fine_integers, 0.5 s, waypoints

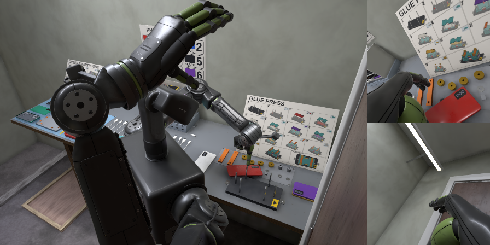R 54 -200 770, 91 15 -39, 39 4 92, 96, tips 15 -12 123, 21 106 124, 4 106 125, -13 107 122, -28 104 102. L 480 118 119, 1 1 -100, -50 -87 -2, 92, tips 15 10 123, 24 -97 126, 6 -97 125, -10 -40 66, -21 -39 60. Base. Camera -181 -570 920, 38 74 -55, 87 -48 -4
5434,-19983,77029,14190,16312,11050,9600,1494,-1203,12306,2112,10566,12424,394,10634,12532,-1255,10670,12162,-2815,10437,10222,48019,11755,11913,-30194,8118,-88,9224,1490,1030,12330,2381,-9702,12567,594,-9685,12549,-1006,-3998,6605,-2109,-3941,5988,0,0,0

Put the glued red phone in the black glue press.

5723,-19928,77033,14215,16337,11042,9600,1492,-1200,12307,2112,10562,12425,393,10631,12533,-1256,10666,12164,-2815,10434,10224,48291,11890,5638,-30240,7480,-199,8449,1485,288,12463,2378,-9721,12564,589,-9703,12549,-1012,-3994,6612,-2081,-3945,5996,-5,15,3
